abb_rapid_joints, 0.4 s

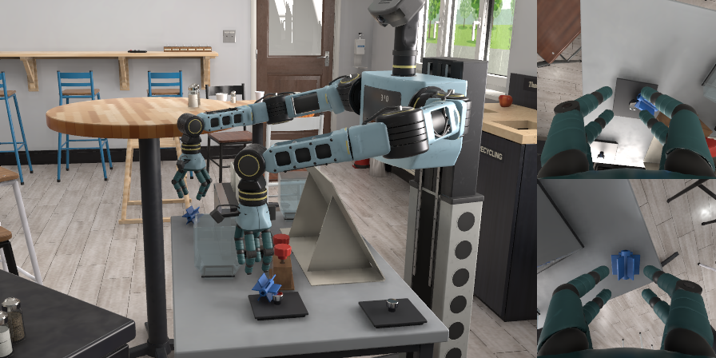R joints 65 51 -68 66 75 -86 48, 554 -395 100, 0 0 -100, 81 -59 0, 44, tips 19 -30 131, 19 30 131, -19 30 131, -19 -30 131. L joints 92 42 -105 74 -85 77 -59, 562 268 131, 0 0 -100, 0 -100 0, 36, tips 18 26 131, 19 -26 131, -19 -26 131, -19 26 131. Torso joints 673. Base. Camera 925 1404 633, -32 -91 -26, -94 33 1
T_ROB_R: MoveAbsJ [65.2,51.1,-67.8,66.1,74.7,-85.9,48.5], vmax, fine, tool0;
T_ROB_R: g_MoveTo 43.8;
T_ROB_R: Set_thumb [18.6,-30.0,131.1];
T_ROB_R: Set_index [18.6,30.0,131.2];
T_ROB_R: Set_middle [-18.6,29.9,130.9];
T_ROB_R: Set_ring [-18.6,-30.0,130.9];
T_ROB_L: MoveAbsJ [91.8,42.0,-105.3,74.2,-84.8,76.9,-58.6], vmax, fine, tool0;
T_ROB_L: g_MoveTo 36.4;
T_ROB_L: Set_thumb [18.5,26.4,131.2];
T_ROB_L: Set_index [18.6,-26.2,131.1];
T_ROB_L: Set_middle [-18.6,-26.4,131.3];
T_ROB_L: Set_ring [-18.6,26.4,130.9];
Set_torso [672.9];
Set_base [0.0,0.0,0.0];

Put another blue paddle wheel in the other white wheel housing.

T_ROB_R: MoveAbsJ [62.2,50.1,-68.0,64.2,74.2,-82.0,48.2], vmax, fine, tool0;
T_ROB_R: g_MoveTo 43.6;
T_ROB_R: Set_thumb [18.6,-30.2,131.2];
T_ROB_R: Set_index [18.6,29.8,131.5];
T_ROB_R: Set_middle [-18.6,29.9,131.7];
T_ROB_R: Set_ring [-18.6,-30.1,131.7];
T_ROB_L: Set_thumb [18.5,26.6,131.2];
T_ROB_L: Set_index [18.6,-25.9,130.8];
T_ROB_L: Set_middle [-18.6,-26.8,131.3];
T_ROB_L: Set_ring [-18.6,26.1,131.0];
